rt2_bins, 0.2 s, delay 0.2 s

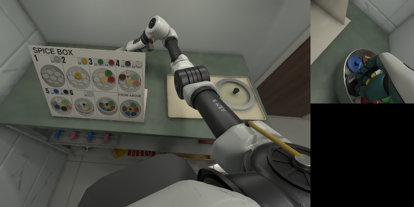R 676 -159 73, 3 6 -100, 48 88 7, 7, tips 14 34 124, 24 57 126, 6 55 125, -10 43 56, -22 42 50. Base. Camera 100 -31 591, 48 -22 -85, -37 -93 3

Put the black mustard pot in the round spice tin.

0 128 128 126 128 128 128 255 127 121 131 129 132 130 128 129 129 128 128 128 128 128 128 128 128 128
